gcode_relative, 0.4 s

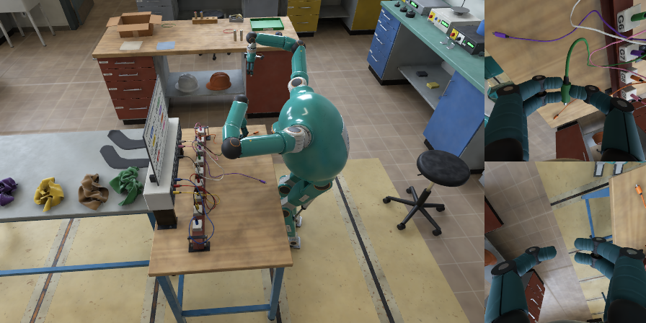R 393 -494 275, 1 1 -100, 1 100 1, 24, tips 0 -21 130, 12 20 130, -12 20 130. L 373 124 228, 13 -2 -99, 98 -17 13, 7, tips 0 13 128, 12 -11 130, -12 -11 130. Base. Camera 96 1365 1300, 14 -70 -70, -98 -18 -1

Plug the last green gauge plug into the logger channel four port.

T2 G91 G1 X39.0 Y59.5 Z16.7 A-0.3 B-2.5 C26.8 S0.0
T2 M100 (index) 0.0 0.8 -1.2
